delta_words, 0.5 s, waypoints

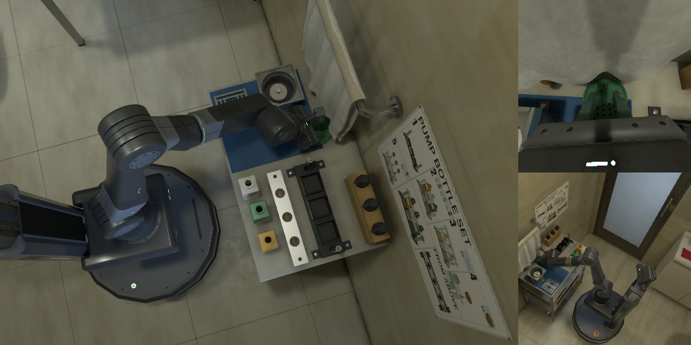R 162 1188 377, 56 79 24, 40 -1 -92, 33. Camera 1984, 0 98 20, 100 0 0

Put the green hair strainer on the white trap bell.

R right 5 down 13 away 3 tipaway 0
